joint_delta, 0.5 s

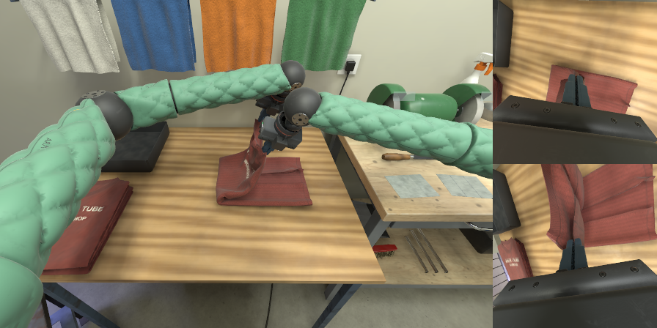R joints 76 45 -77 124 67 -74 81, 700 -62 1000, 34 34 -88, 1 -93 -36, 2. L joints 85 13 -85 84 58 -104 63, 888 -59 1001, 34 34 -88, 1 -93 -36, 2. Torso joints 665. Base. Head 0 41. Camera 150 -3 1431, 75 0 -66, 0 -100 0

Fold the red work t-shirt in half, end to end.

R432576506505489596444499 L477427465429468496501498 T501 B500500500 E501500
